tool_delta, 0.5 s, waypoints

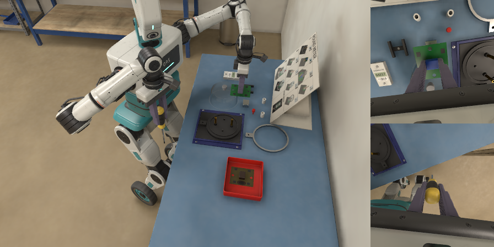R -128 768 715, 0 100 0, -65 0 -76, 29. L 228 949 1066, 0 100 1, -20 1 -98, 31. Base. Camera 1057, -4 75 67, 100 5 0

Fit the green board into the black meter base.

R500500500500500500471 L443671502499500500469 B500500500
